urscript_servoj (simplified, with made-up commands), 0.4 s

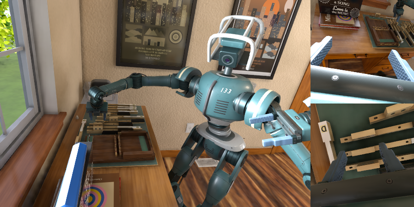R joints 74 54 -76 72 -117 106 134, 488 -481 91, -22 -37 -90, -86 50 0, 63. L joints 1 52 58 137 -64 91 -2, 299 291 357, 59 -70 -41, -74 -67 9, 110. Torso joints 359. Base. Camera 919 441 631, -64 -67 -39, -75 65 11
right: servoj([1.2896, 0.9484, -1.3313, 1.2531, -2.0400, 1.8499, 2.3474])
right: rq_move(109)
left: servoj([0.0171, 0.9091, 1.0060, 2.3854, -1.1094, 1.5824, -0.0297])
left: rq_move(0)
set_torso([0.359])
set_base([0.000, 0.000, 0.0000])

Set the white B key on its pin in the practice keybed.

right: servoj([1.2799, 0.9483, -1.3314, 1.2512, -2.0415, 1.8376, 2.3468])
